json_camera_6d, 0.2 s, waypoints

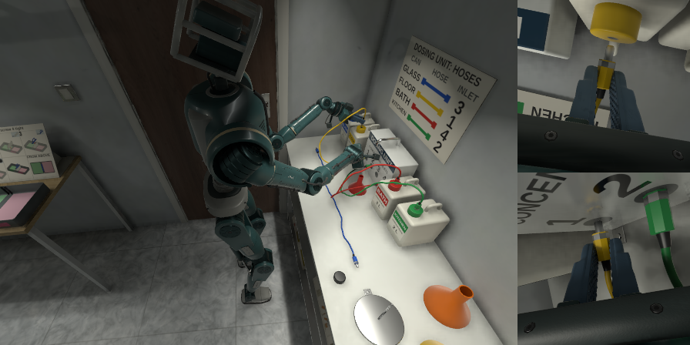R 504 -71 1189, 52 4 85, 9 99 -10, 14. L 501 -256 1166, 93 33 17, 11 -69 71, 14. Base. Camera 875, -7 -72 -69
{"right": {"position": [0.504, -0.071, 1.189], "rotation": [0.849, -0.126, -0.514, 0.089, 0.991, -0.095], "gripper": 0.014}, "left": {"position": [0.501, -0.256, 1.166], "rotation": [-0.352, 0.644, 0.679, 0.110, -0.692, 0.713], "gripper": 0.014}, "base": [0.000, 0.000, 0.000]}

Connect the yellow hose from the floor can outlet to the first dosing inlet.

{"right": {"position": [0.512, -0.072, 1.188], "rotation": [0.845, -0.126, -0.520, 0.088, 0.991, -0.097], "gripper": 0.000}, "left": {"position": [0.501, -0.256, 1.166], "rotation": [-0.352, 0.645, 0.679, 0.110, -0.692, 0.714], "gripper": 0.000}, "base": [0.000, 0.000, 0.000]}
